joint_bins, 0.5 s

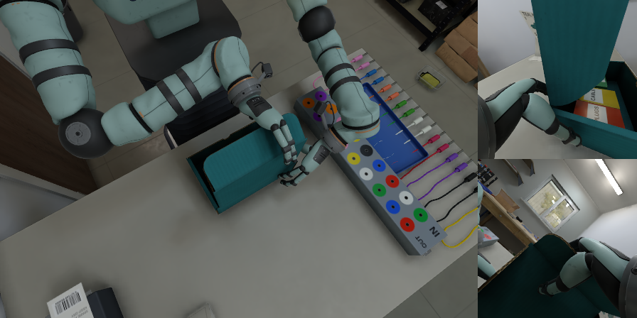R joints 62 22 -71 111 26 -119 125, 491 30 222, 65 1 -76, 76 2 65, 62, tips 13 3 105, 18 79 106, 4 77 105. L joints 36 20 -17 69 104 -92 10, 484 81 59, -46 -45 -77, -70 72 0, 81, tips 13 10 103, 18 -79 106, 4 -90 105. Torso joints 343. Base. Camera 621 -132 697, -30 16 -94, 48 88 0

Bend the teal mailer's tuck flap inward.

107 72 228 148 249 3 113 158 128 119 127 128 133 127 128 127 128 128 128 128 127 128 128 128 253 128 128 128 128 127 128 128 128 128 128 128 128 128
